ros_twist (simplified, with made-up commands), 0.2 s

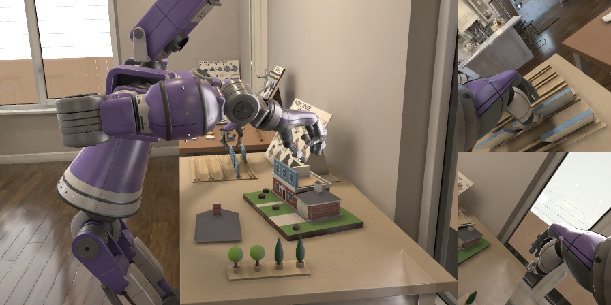R 419 -408 316, 40 15 -91, 85 31 42, 18, tips 15 30 125, 24 63 125, 6 63 125, -10 41 66. L 358 590 76, 0 0 -100, 100 -1 0, 27, tips 15 -26 124, 24 -68 125, 7 -68 125, -10 -40 66. Base. Camera 150 -1354 592, 10 96 -27, 99 -11 -2

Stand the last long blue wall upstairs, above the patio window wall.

right_twist: {linear: {x: 0.000, y: 0.000, z: 0.000}, angular: {x: 0.00, y: 0.00, z: 0.00}}
right_gripper: {position: 0.019}
right_thumb: {thumb_x: 0.000, thumb_y: 0.000, thumb_z: 0.000}
right_index: {index_x: 0.000, index_y: 0.000, index_z: 0.000}
right_middle: {middle_x: 0.000, middle_y: 0.000, middle_z: 0.000}
right_ring: {ring_x: 0.000, ring_y: 0.000, ring_z: 0.000}
left_twist: {linear: {x: 0.001, y: -0.001, z: -0.080}, angular: {x: 0.00, y: 0.00, z: 0.00}}
left_gripper: {position: 0.027}
left_thumb: {thumb_x: 0.000, thumb_y: 0.000, thumb_z: 0.000}
left_index: {index_x: 0.000, index_y: 0.000, index_z: 0.000}
left_middle: {middle_x: 0.000, middle_y: 0.000, middle_z: 0.000}
left_ring: {ring_x: 0.000, ring_y: 0.000, ring_z: 0.000}
cmd_vel: {linear: {x: 0.000, y: 0.000}, angular: {z: 0.00}}
